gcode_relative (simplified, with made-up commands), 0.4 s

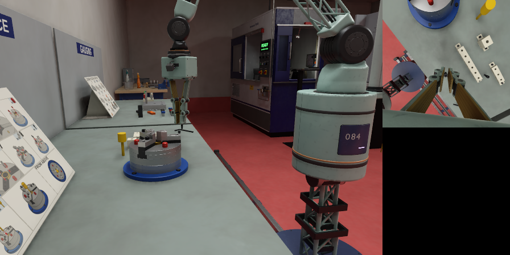R -54 -643 114, -1 0 -100, -66 -75 1, 12. Camera 977 -755 307, -96 15 -22, 15 99 -1

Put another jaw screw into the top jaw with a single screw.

G91 G1 X80.9 Y-34.6 Z39.0 A0.1 B-0.1 C15.3 S0.0
